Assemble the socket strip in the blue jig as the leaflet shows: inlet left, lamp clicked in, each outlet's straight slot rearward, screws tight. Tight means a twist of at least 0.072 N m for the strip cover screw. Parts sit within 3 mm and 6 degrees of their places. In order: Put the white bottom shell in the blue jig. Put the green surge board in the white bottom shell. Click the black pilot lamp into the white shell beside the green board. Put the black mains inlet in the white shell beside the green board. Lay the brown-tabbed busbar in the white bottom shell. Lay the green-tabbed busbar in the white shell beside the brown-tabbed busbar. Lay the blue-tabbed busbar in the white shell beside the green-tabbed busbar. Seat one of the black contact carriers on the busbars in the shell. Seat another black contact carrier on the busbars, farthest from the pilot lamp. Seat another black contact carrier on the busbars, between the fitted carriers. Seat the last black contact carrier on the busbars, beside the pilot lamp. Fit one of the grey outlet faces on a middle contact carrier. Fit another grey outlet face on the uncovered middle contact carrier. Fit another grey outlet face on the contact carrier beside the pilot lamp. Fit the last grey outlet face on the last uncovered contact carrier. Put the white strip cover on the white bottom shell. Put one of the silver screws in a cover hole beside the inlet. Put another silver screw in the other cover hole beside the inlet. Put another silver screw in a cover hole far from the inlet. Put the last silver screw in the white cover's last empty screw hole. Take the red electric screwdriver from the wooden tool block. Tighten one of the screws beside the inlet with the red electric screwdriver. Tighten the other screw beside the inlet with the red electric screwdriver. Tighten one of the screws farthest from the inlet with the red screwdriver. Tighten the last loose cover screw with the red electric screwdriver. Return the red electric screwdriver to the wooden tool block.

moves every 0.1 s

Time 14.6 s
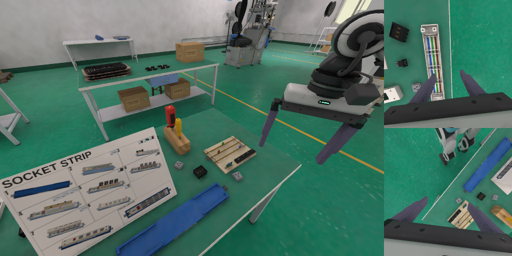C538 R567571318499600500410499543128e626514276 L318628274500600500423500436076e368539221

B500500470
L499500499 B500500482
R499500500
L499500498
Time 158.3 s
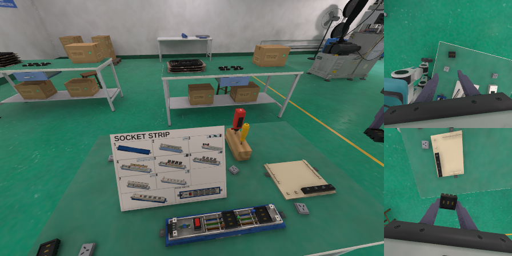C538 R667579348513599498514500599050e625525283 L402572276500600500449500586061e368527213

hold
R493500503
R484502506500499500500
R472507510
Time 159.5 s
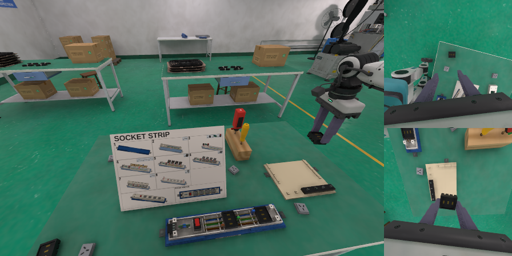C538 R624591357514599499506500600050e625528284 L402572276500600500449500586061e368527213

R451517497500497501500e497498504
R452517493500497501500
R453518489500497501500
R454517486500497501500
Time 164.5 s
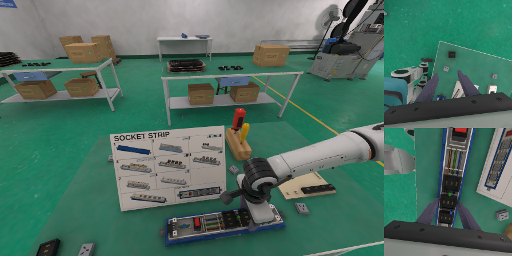C538 R551637302514599502487500599061e609538301 L402571276500600500447500585061e368527213

R502478502500500501500 L500503507500482500500
R504468504e512483490 L500506510500475500500
R507460507500500502500 L501507512500470500500
R510455509499500502500 L501508513500469500500
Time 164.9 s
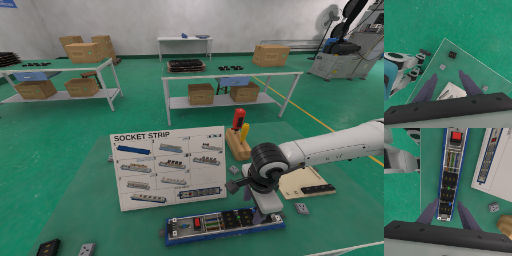C538 R552624304512599502487500599061e615532296 L402574280500600500420500561069e368527217

R512453511499500503500 L500510515500468500500
R513452513499500503500 L500512517501468500500
R514452514499500503500 L500514518501468500500e502497511
R515452514499500503500 L499515519500468500500
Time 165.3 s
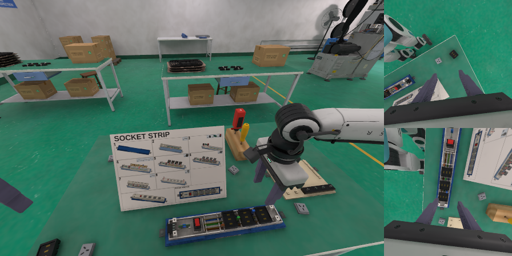C538 R558603309507600501486500599061e624528285 L402579287500600500401500516069e369526222

R515452514500500503500 L499516520500468500500
R514452514500500502500 L499519520501469500500
R513454514499500502500e503490493 L498520518501469500500
R513457512499500502500 L497521516501468500500
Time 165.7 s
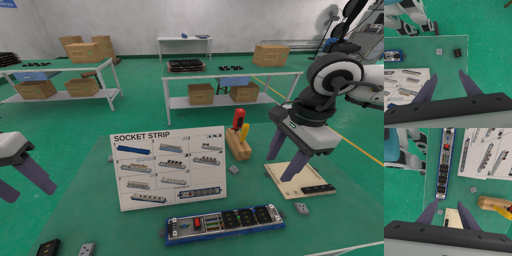C538 R564582315502600501486500599061e628526279 L402587296500600500405500469069e370527228

R510467510499500502500 L497522514501468500500
R506479506 L496523512500468500500
R503490503500500500500 L495525508500468500500e501504505
L494526504501468500500e500505501
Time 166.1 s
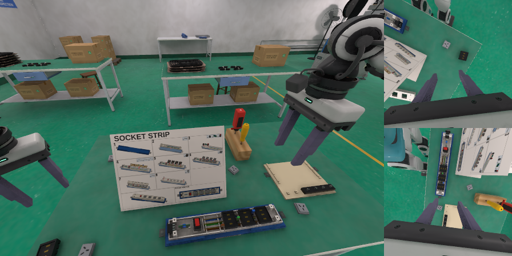C538 R567572318499600500486500599061e628524278 L400597301500600499431499427069e371529232

L493526499501469500500e498507496
L492528494501469500500e497508493
L490530488501468500500
L489530483500468500500
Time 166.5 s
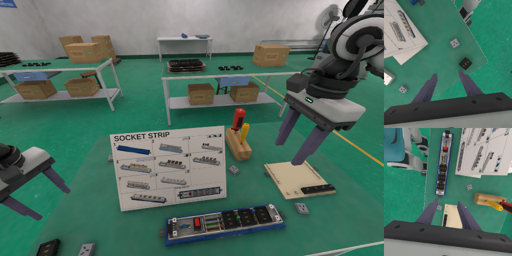C538 R567572318499600500486500599061e628524278 L396610298500600500473500404069e370533228

L488531475500468500500
L487531470500469500500
L487531467500472500500
L488531467500476500500
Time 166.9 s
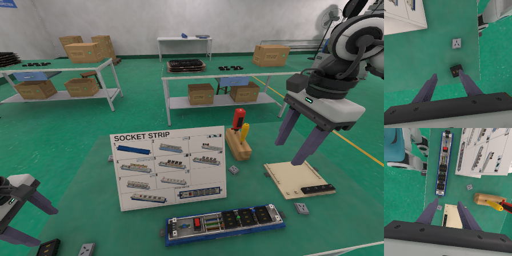C538 R567572318500600500486500599061e628524278 L391624286500600500519500402069e368538217

L491531475500484500500
L494529484500491500500
L497523493500496500500
L499515498
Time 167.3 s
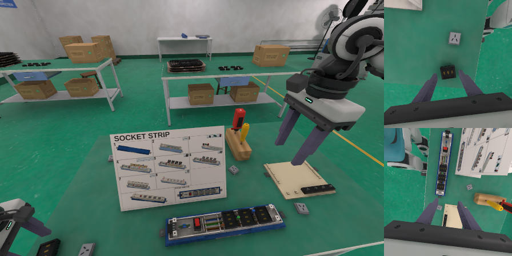C538 R567572318500600500486500599061e628524278 L388636278500600500536500407069e367541211

L500507500
hold
hold
L501502499
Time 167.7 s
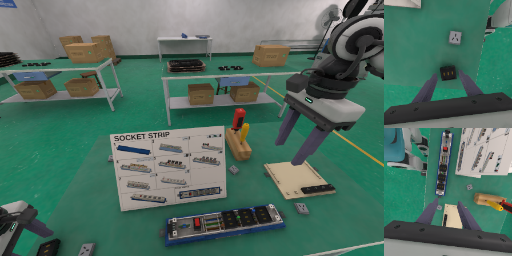C538 R567572318500600500486500599061e628524278 L388638278500600500536500407069e367541212

L501504499500499500500
L501507499
L500509500
L500508500
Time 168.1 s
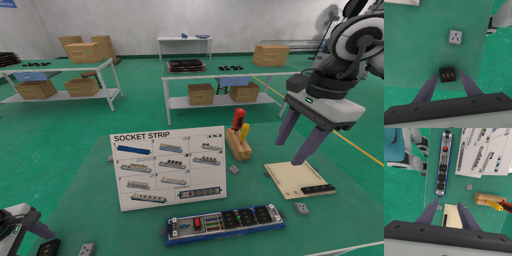C538 R567572318500600500486500599061e628524278 L388641278500600500536500407069e367542213

L500505500
hold
hold
L500500501500500500460
L500500501500500500460
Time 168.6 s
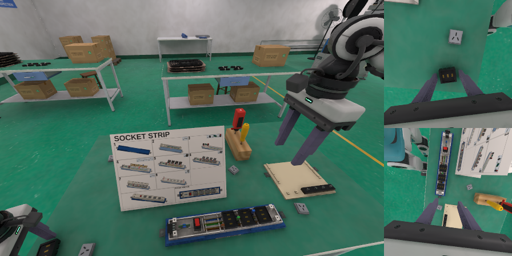C538 R567572318500600500486500599061e628524278 L388642278500600500536500407069e368542213

L500500500500500500460
hold
L500500500500500500460
L500500500500500500490
L500500500500500500490
L500500500500500500490
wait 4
L500497500
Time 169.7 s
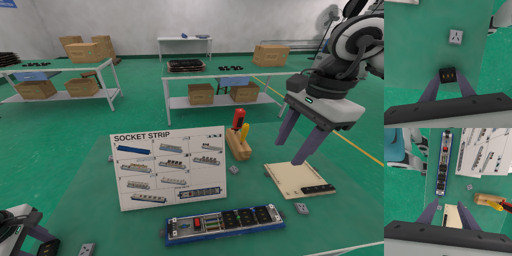C538 R567572318500600500486500599061e628524278 L388642278500600500537500407050e368542213

L500494500
L500486500
L500478500
L500470500
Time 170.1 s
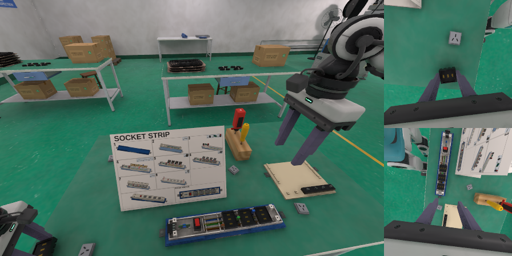C538 R567572318500600500486500599061e628524278 L388636278500600500536500407050e367541211

L500467500e500491491
L500473500e500492494
L500483500
L500492500
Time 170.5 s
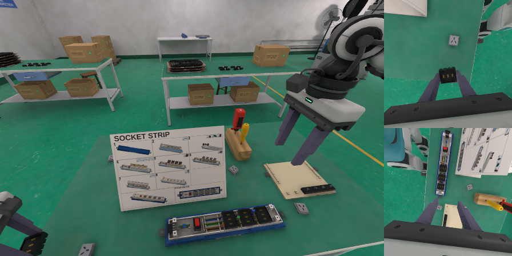C538 R567572318500600500486500599061e628524278 L388625278500600500537500407050e367538208

L500497500
hold
hold
B500500499
B500500489
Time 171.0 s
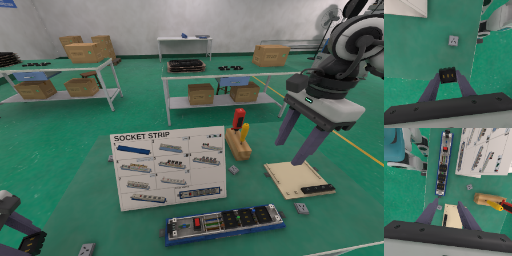C538 R567572318500600500486500599061e628524278 L388624278500600500536500407050e367538208

B500500473
R501498500 L501497501 B500500462
B500500463
B500500476
